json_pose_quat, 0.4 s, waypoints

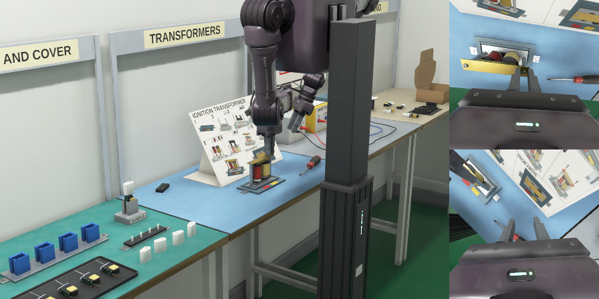R 286 -312 162, 27 33 -91, 77 -63 0, 40. L 265 -118 115, -1 -1 -100, 4 -100 0, 15. Base. Camera -913 1665 774, 59 -75 -29, -79 -61 -1
{"right": {"position": [0.286, -0.312, 0.162], "rotation": [0.094, -0.883, -0.417, -0.195], "gripper": 0.040}, "left": {"position": [0.265, -0.118, 0.115], "rotation": [0.002, 1.000, 0.022, -0.005], "gripper": 0.015}, "base": [0.000, 0.000, 0.000]}

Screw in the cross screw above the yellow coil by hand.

{"left": {"position": [0.265, -0.118, 0.116], "rotation": [0.001, 0.899, 0.437, -0.002]}}
